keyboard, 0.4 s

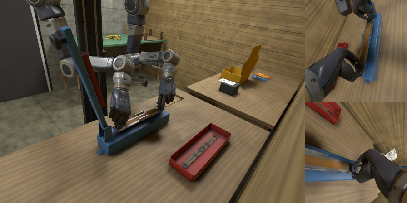R -94 425 532, -29 95 -12, 39 0 -92, 11, tips 12 27 123, 17 60 125, 7 45 63, -10 42 56, -22 42 51. L 88 425 711, 1 100 0, 12 0 99, 18, tips 21 -25 123, 24 -61 126, 6 -56 125, -10 -41 57, -22 -41 51. Base. Camera 1325, 5 50 87, 99 -10 0

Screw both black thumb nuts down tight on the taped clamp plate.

R> a1 e25 x11 thumb 2 4 -1 index 0 -3 0 L> f1 e25 x15 thumb -3 0 0 little 0 -1 0
